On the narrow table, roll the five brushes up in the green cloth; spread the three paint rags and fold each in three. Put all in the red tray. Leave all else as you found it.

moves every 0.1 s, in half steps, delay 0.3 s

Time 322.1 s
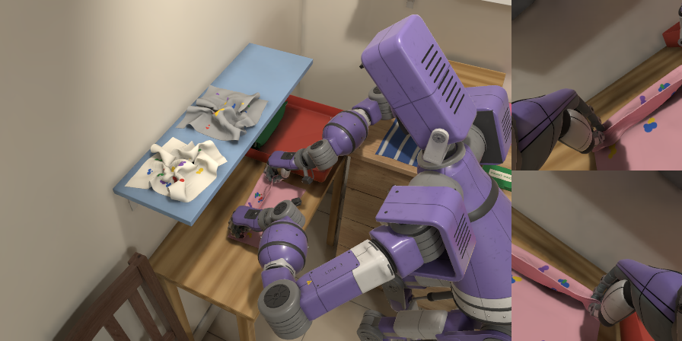C547 R503785505477597512414474544000t518543622i521556623m505547625r487549622e591736539 L479785456477597512586526456000t517455622i522442626m504448623r488449622e506729365

hold
hold
hold
hold
hold
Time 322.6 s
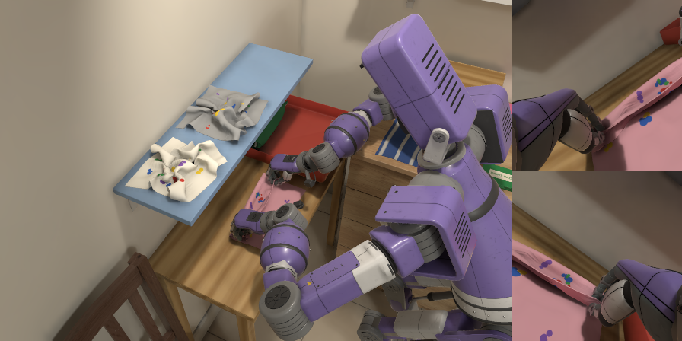C547 R504787504477597512414474544000t518543622i521556623m505547625r487549622e591736539 L480787455477597512586526456000t517455622i522442626m504448623r488449622e506730365

R500498500 L498498501
R494488501 L495486503
R490478504499500498500 L491474505
R488474507 L488470507499500498500
R486472508499500498500 L485468507498500497500e490478506
R482474509498500497500 L482472509498500497500e489478509
R476474510498500497500 L477474512498500497500
R472476512498500497500 L473476514498500497500
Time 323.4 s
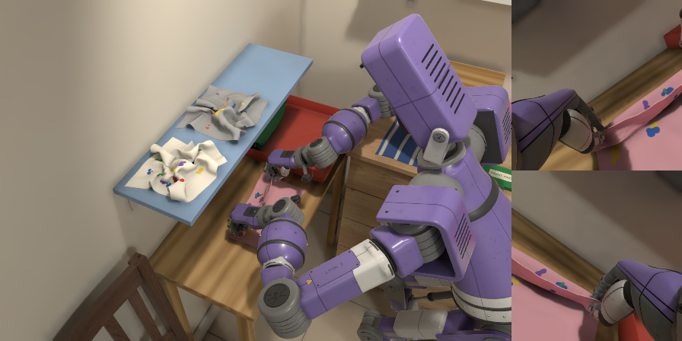C547 R502782505478597511414475545000t518543622i521556623m505547625r487549622e590734540 L478781457478597511586525456000t517455622i522442626m504448623r488449622e505728365

R475480513498500497500 L473478514498500497500
R476484515498500497500 L477484512
R480490513 L478490511499500498500
R478494511e486486497 L478494511499500498500
R482496509499500498500e489488497 L482496509499500498500
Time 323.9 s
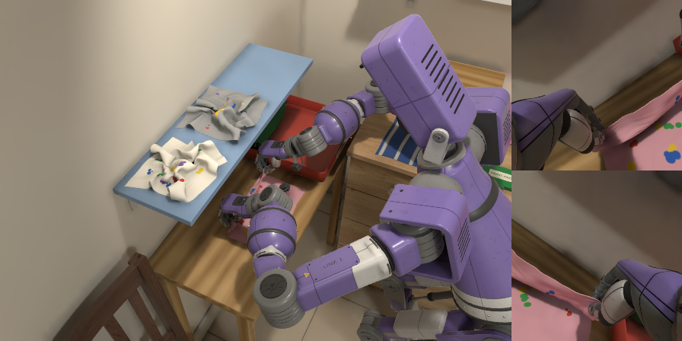C547 R495776508482598509413479545000t518543622i521556623m505547625r487549622e586730539 L471775460481598509587521456000t517455622i522442626m504448623r488449622e503723368

R490498506 L489498505
R497498502
hold
hold
hold
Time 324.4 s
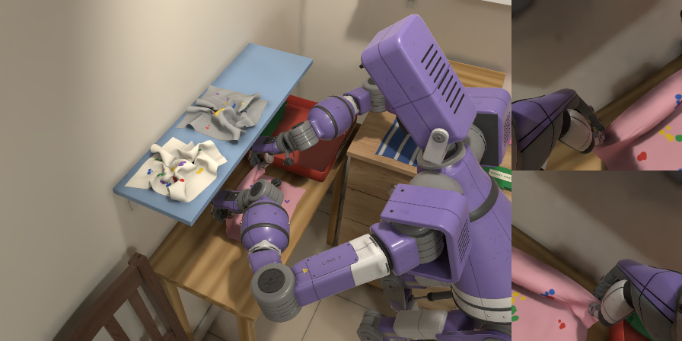C547 R491774511483598508413481545000t518543622i521556623m505547625r487549622e584727539 L467774462483598508588519456000t517455622i522442626m504448623r488449622e502723371

hold
R505500497506500510500 L507500496506500510500
R511498495512500523500 L512500493511500522500
R513498494514500527500 L516500492513500525500
R515500493514500527500 L518500491514500527500
R522508489513500525500 L523506488514500527500e514518480
R528512485512500523500e522526501 L528512485513500525500
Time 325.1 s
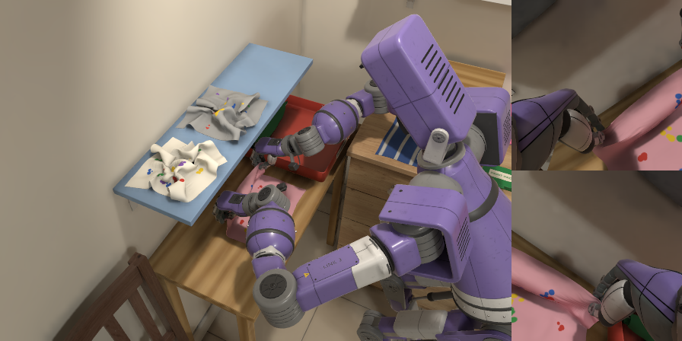C547 R492774510472595514416469544000t518543622i521556623m505547625r487549622e586729539 L468773461473595514585531457000t517455622i522442626m504448623r488449622e503724369

R532516483513500525500e522530498 L533516485513500525500
R530518484512500523500e523532495 L531518486512500523500
R527522486509500518500 L527522486509500518500
R522524489505500511500 L522524489505500511500
R518526491504500507500 L518526491504500510500
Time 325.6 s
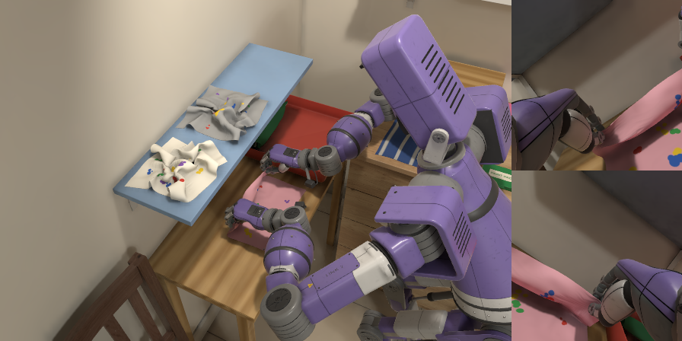C547 R498776507451583525426445538000t518543622i521556623m505547625r487549622e592737540 L475775458451583525575555463000t517455622i522442626m504448623r488449622e507730364

R516526492504500507500 L516526492504500507500
R510522494 L510524494
R507520496499500498500 L507522496499500498500
R503516498497500495500 L503520498497500495500
R503514498 L503518498
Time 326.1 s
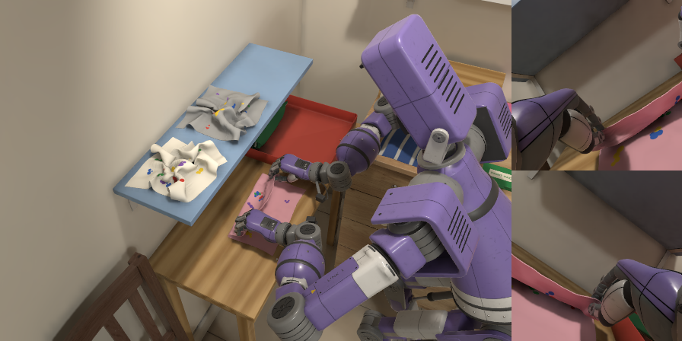C547 R503782504443577529432436535000t518543622i521556623m505547625r487549622e597744538 L480782455443577529569564465000t517455622i522442626m504448623r488449622e510737362

L502510499499500498500
R502504499
hold
hold
R497494502500500496500 L491484508499500498500
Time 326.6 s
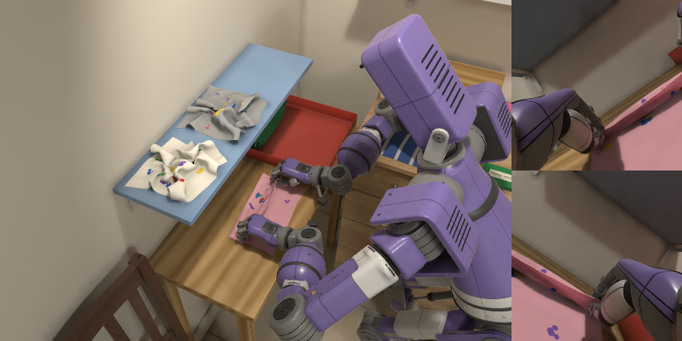C547 R504786504445579528430438536000t518543622i521556623m505547625r487549622e598746537 L481786455445579528570562464000t517455622i522442626m504448623r488449622e511739362

R495488503e490484506 L482472513498500497500
R495486503498500497500 L478468514497500495500
R495486503497500495500 L475470513497500495500
R491488505 L473474517497500495500e486480511
R489490505499500498500 L471480518496500493500e484478512
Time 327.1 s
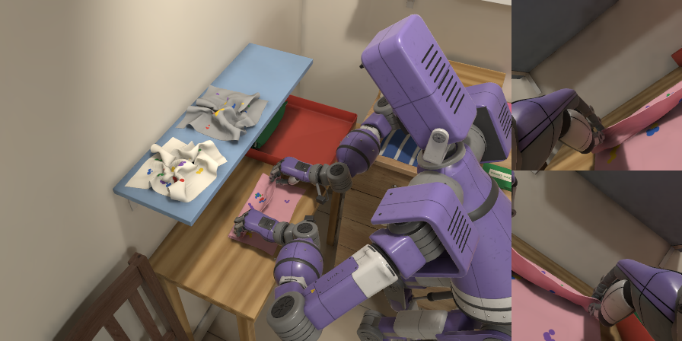C547 R504784504446580527429440536000t518543622i521556623m505547625r487549622e597745537 L479782457446580527571560464000t517455622i522442626m504448623r488449622e510737363

R489490505499500498500 L469482519498500492500e487482513
R489490505498500497500 L469482519498500492500e488484515
R491492505 L472484515496500493500
R493494504499500498500 L478490511496500493500
R498498501 L493502504499500498500
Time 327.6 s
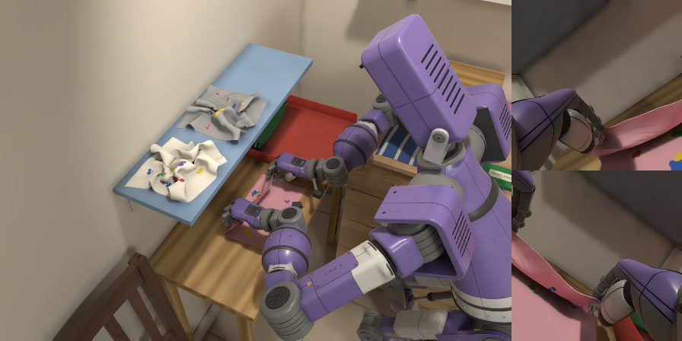C547 R502782505449582526427442537000t518543622i521556623m505547625r487549622e595742538 L472777461451584525575555462000t517455622i522442626m504448623r488449622e507732366

R505504497 L507510496503500505500
R510508496 L513518490505500509500
R510508496 L515522486504500507500
R507510496 L516522488502500503500
R507512496 L517524490
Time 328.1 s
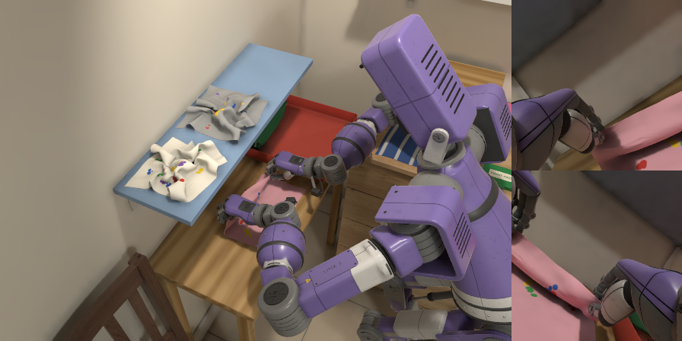C547 R501781505450583525426444538000t518543622i521556623m505547625r487549622e595741538 L468776462452585524575553462000t517455622i522442626m504448623r488449622e505731367

R507512496 L517524490
R507512496 L514520489
R505510497499500498500 L512518493
R503508498498500497500 L507514496498500497500
R502506499497500495500 L503514498
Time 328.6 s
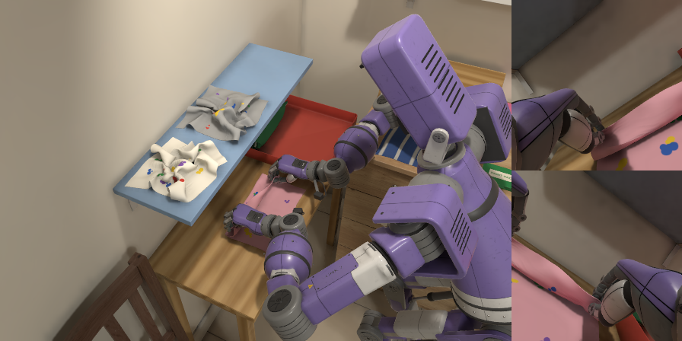C547 R503784504450583525426444538000t518543622i521556623m505547625r487549622e596743538 L473782459451583525574556462000t517455622i522442626m504448623r488449622e508735365

R502504499 L503510498498500497500
R502502499501500497500 Le495494503
L500502500
R500500500
hold
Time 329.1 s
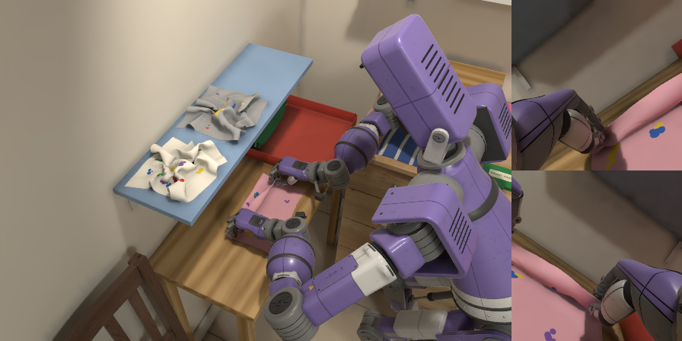C547 R504786504452585524425447539000t518543622i521556623m505547625r487549622e596744538 L475786458453585524575553462000t517455622i522442626m504448623r488449622e509736365

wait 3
R502498499495500491500t500514494 L504498500495500491500
R503496498490500483500t499509497i499495499m499498498r500502500e493480507 L508496498491500482500t499491496i498511496m500501500r500498500
R505494497490500480500t498497501i500502501m499508500r500508500 L507494496490500480500t498504500i498502498m500494501r500492500
R505494497490500480500t497492502i500502501m499511500r500508500 L507496496490500480500t498509502i499500499
R507496496491500482500t497485502i500508501m500517500r500511500 L509498495491500482500t498516503i500493500m500489502r500491500
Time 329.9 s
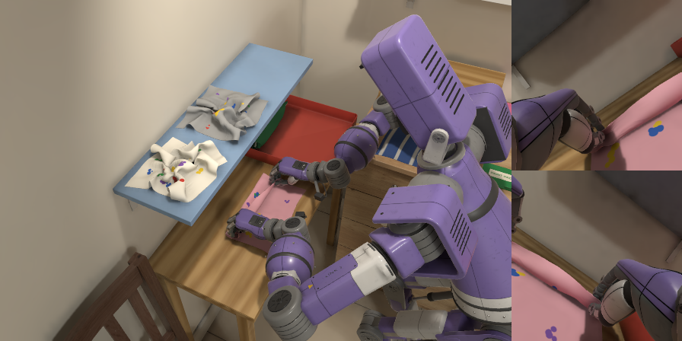C547 R504786504455586523423450539000t518543622i521556623m505547625r487549622e596743538 L475786458455586523577551461000t517455622i522442626m504448623r488449622e508735365

R510496496492500484500t499492502i500503501m500507500r500505500 L509496495492500484500t499511502i500495501m500495501r500496500
R510496496492500486500t500492501i500506501m500507501r500508500 L510496494492500486500t500510501i500492501m500493501r500492500
R510496496493500488500t500497500i500503500m500503500r500505500 L511496495493500488500t500502500i500499500m500499500r500497500
R510496496494500487500t500493500i500508500m500508500r500509500 L513498494494500487500t500506500i500494500m500494500r500493500
R510496494493500485500e491484505 L514496492493500485500t500505500i500495500m500494500r500494500
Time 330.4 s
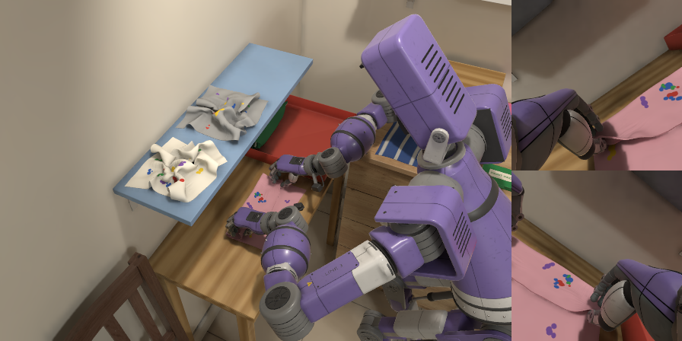C547 R507785502471595515416467543016t515531624i521562625m504562625r487561622e594738540 L478785457471595515584533457016t515468624i521438625m504438625r488439622e506730365

R517492490493500485500e493484504 L522492486493500485500i500495500
R525488487494500487500t500498500e499486505 L530490484493500488500
R527488486494500490500 L533488482494500490500
R525490487493500488500 L535490481494500487500
R524494490495500489500 L533494482495500489500
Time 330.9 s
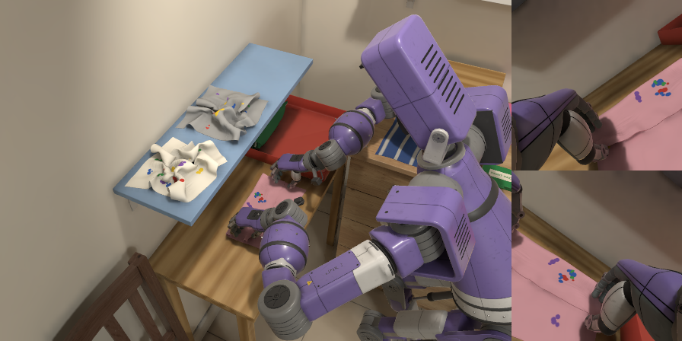C547 R511784500483598509413481545031t515524624i521570625m504570625r487571622e593735541 L483784454483598509588519455031t515476624i521431626m504430626r488430622e506727364

R523500488498500492500 L530500484496500493500
R522504489497500495500 L531504486497500495500e501494495
R522504489497500495500 L530504484497500495500
R521506492497500495500 L528504485497500495500
R520506490497500495500 L527506486497500495500
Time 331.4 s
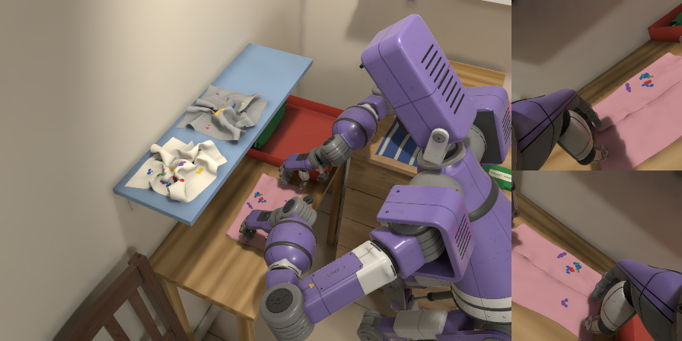C547 R518782497493600504411492546032t515523624i521570625m504571625r487571622e593734542 L492782449492600504589509455032t515476624i521430626m504429626r488429622e506725361

R513504494 L515504491498500497500
hold
hold
hold
R496508500 L499508503t500501500
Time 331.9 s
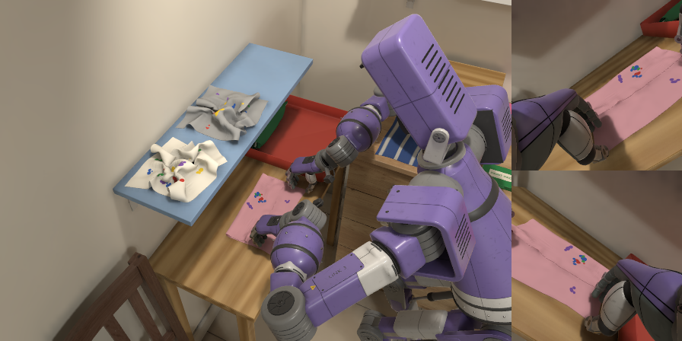C547 R523783494497600501411496546032t515523624i521570625m504571625r487571622e595735542 L499783445496600502589504455032t515476624i521430626m504429626r488429622e507725359

R494518501499498498500t500499500i500501500m500501500r500501500 L498516501499498498500i500499500m500499500r500499500
R495520503 L500520500
R495516503499498498500 L500518500499498498500
R497512502 L500512500
R498510501 L500508500
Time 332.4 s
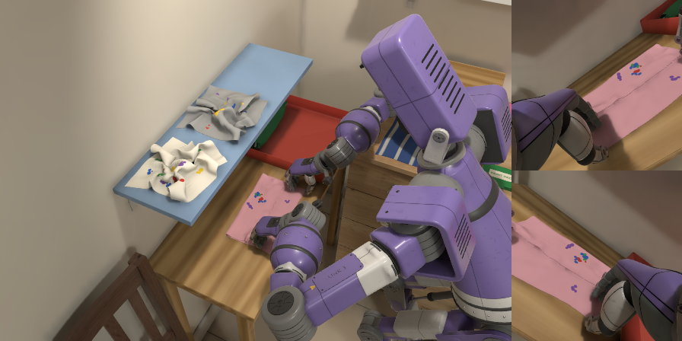C547 R523785494497600501411497545033t515523624i521571625m504571625r487571622e595735542 L499785445497600501589503455033t515477624i521429626m504429626r488429622e507726360

R500508500 L500508500
R500506500t500502500i500497500m500497500r500498500 L500508500t501499500i500501500m500501500r500503500
R498504501t501506499i500497499m500499499r500494500e496494500 L497508499t501494499i500504499m500502499r500507500
R496504500t501512497i500493498m500497499 L496508500t502487498i500507499m500504499
R494504501t502519495i500491498m500496499r500496500 L494508501t502480495i500510497m500505498
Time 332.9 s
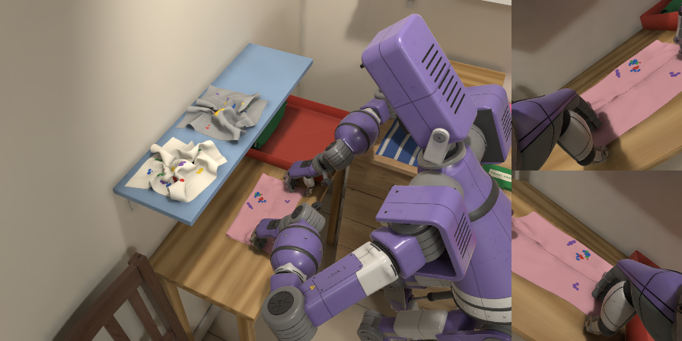C547 R522788495498600501410498545034t515523624i521571625m504571625r487572622e595737541 L499788445498600501590502456033t514477624i521429626m504429626r488428622e507727360

R495502503m500496499 L494508501m500505499
R497502502t501513496i500492498m500495499r500498500 L497506502t501485495i499509498m500506499r500502500
R497502502t501509497i500494498m500495499r500497500 L497504502t501491497r500503500
R497500502i499495499m500496500r500497500 L497502502i500505499m500503500r500503500
R495500503t498487506i500504503m500500502r500496500 L497502502t501495499i500505499m500503500r500504500
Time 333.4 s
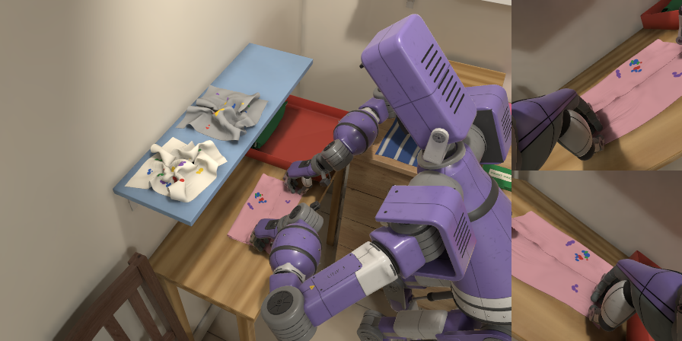C547 R521789495498600500410498545007t517541620i521560623m504566624r487565622e595736541 L498789446498600501590502456006t516459620i521439623m504435623r488435622e507727360

R494500501t498488506m500499502 L496504500t501494498i500506499m500503500
R496500500t499493505i500501502m500499502r500495500 L496504500t501493498m500503500r500503500
R497502502i500498501m500497501 L496504500t501492497i500507498m500503500r500503500
R497504502t500502501i500496500m500496500r500495500 L495504503t501491497i500507498m500503500r500503500
R495504503t500504500i500495500m500495500r500494500 L495504503i500508498m500503500
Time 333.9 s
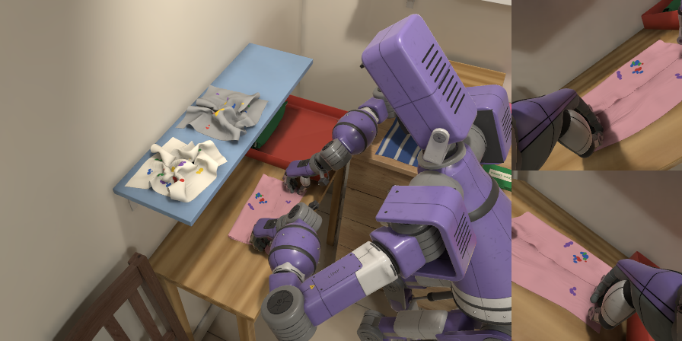C547 R520788496498600501410498545008t515537623i521560625m504561625r487560622e594736541 L497788446498600501590503456000t517455620i521444623m504441623r488440622e507727361

R496506505t500505500i500495500m500495500r500494500 L495504503t501490496r500502500
Rt500505500i500495500m500495500r500494499 Li499509497m500503499r500502500
Rt500505500i500494500m500495500r500494499 Lt501489496m500503499r500502500
Rt500505500i500494499m500495500 Li499509497r500502500
R499506503t500506499i500494498m500495500 Lt501488495
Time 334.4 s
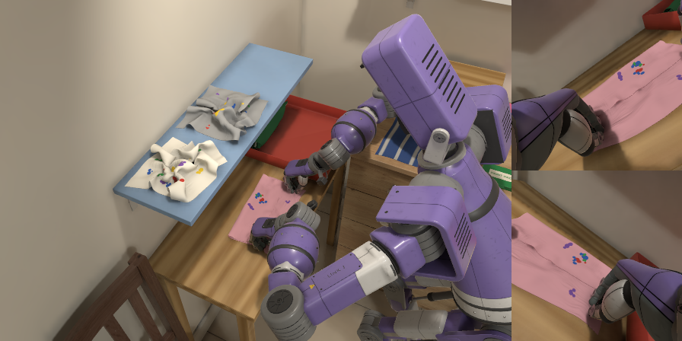C547 R519788496498600500410498544000t515541625i521554626m504554625r487552622e594735541 L496788447498600501590503456000t517455620i521444624m504444623r488444622e507727361

Rt500506497m500499499 Li500510496m500503499r500502500
Rt501518494i499489496m500495498
Rt502526490i498485494m500493497 Lt501488495
Rt503527490i498483493m501492497 L499506498
Rt503526489m501493496 Lt501487495
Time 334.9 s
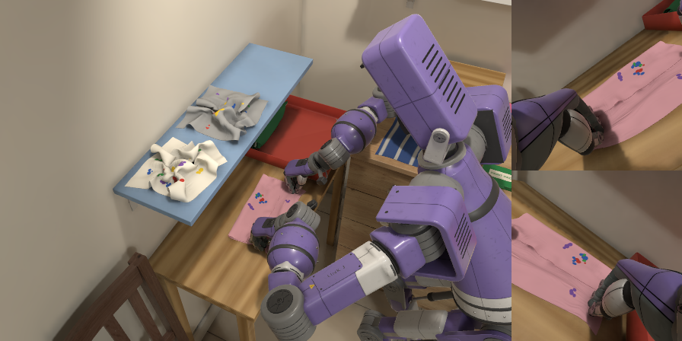C547 R519788496498600500410498544000t515542625i522551626m504550625r487547621e594735541 L496788447498600501590503456000t516454621i521445624m504446623r488447622e507727361

Ri500482492 Li499510496
hold
Lt501487494m501503499r500501500
Li500511496
R501504502t504519492i500485494m501496497r500502501 L499504498t501491496i500508497m500502500r500499500
R501502502t503510497i501490497m501498499 Lt500501500i500502499m500498501r500496500
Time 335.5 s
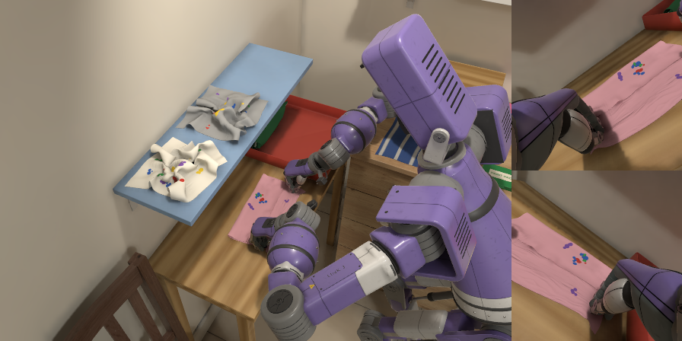C547 R519788496498600500410498544000t513546625i519552626m504548625r487547621e594735541 L496788447498600501590503456000t516454621i521445624m504446623r488448622e507727361

R501500502t502496499i501500499m500505500r500508500 L499502498t499511503i500495501m500494502r500492500
R501498502t502494500i502501499m500502500r500502500 L499498498t499511503i500496501m500495502r500494500
R498492501t501494499i501504500m500505500r500506500 L497492499t499515502i500492501m500491501r500493500
R497484502t501497500i501500500m500502501r500502500 L497486502t499508502i500497501m500497501r500498500
R497482502t500494500i500505500m500507500r500507500 L497482502t500507500i500494500m500494500r500494500
R495482503t500498500i500502500m500502500r500503500 L495482503t500501500i500499500m500499500r500498500
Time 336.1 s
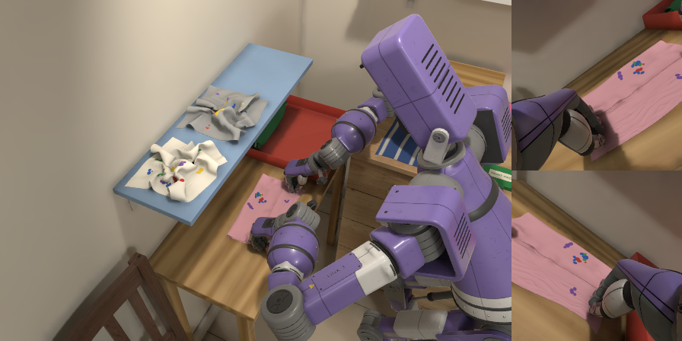C547 R519788496498600500410498544000t514543625i520553626m504551625r487551622e594735541 L496788447498600501590502456001t516459623i521443625m504443624r488443622e507727361

R482486509t500494500i500506500m500507500r500507500 L482486509t500502500i500496500m500496500r500496500e493486507
R467492515t500499500i500501500m500502500r500502500 L467492518499500498500t500501500i500499500m500499500r500499500
R453494522499500498500t500494500i500506500m500506500r500506500 L455494525t500502500i500497500m500498500r500497500
R446496526t500499500i500501500m500501500r500501500e474486492 L447496528t500501500i500499500m499500500r500499500
R442496528499502498500t500494500i500506500m500506500r500506500e471484492 L442496531502502499500t500502500i500498500m500498500r500498500
